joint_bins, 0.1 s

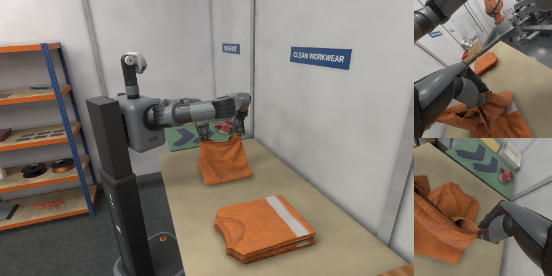R joints 75 87 -74 113 104 -60 -16, 541 -267 238, -14 -22 -97, 54 80 -26, 0, tips 16 38 124, 24 51 125, 6 51 126, -13 48 121. L joints 64 35 -61 121 94 -55 -23, 351 -154 235, -8 -20 -98, 37 91 -21, 1, tips 16 -34 124, 24 -50 125, 6 -53 126, -13 -47 121. Torso joints 694. Base. Camera -513 -1190 791, 61 70 -38, 74 -67 -6

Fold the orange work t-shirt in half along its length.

127 119 126 124 123 129 131 0 128 128 128 128 128 128 128 128 128 128 128 128 122 132 128 127 130 129 119 0 128 128 128 128 128 128 128 128 128 128 128 128 128 128 128 128
